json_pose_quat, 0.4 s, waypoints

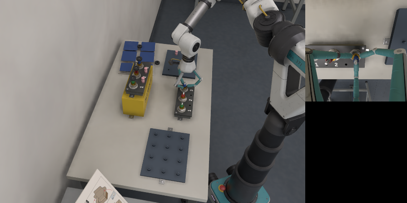R 209 -446 32, 0 0 -100, -87 -50 0, 24, tips 0 -19 167, 16 9 167, -16 10 167. Base. Camera 743 461 1063, -25 -63 -74, -94 35 2
{"arm": {"position": [0.209, -0.446, 0.032], "rotation": [0.001, -0.866, 0.501, 0.002], "gripper": 0.024, "thumb": [0.000, -0.019, 0.167], "index": [0.016, 0.009, 0.167], "middle": [-0.016, 0.010, 0.167]}, "base": [0.000, 0.000, 0.000]}

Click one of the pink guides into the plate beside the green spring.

{"arm": {"position": [0.199, -0.466, 0.084]}}
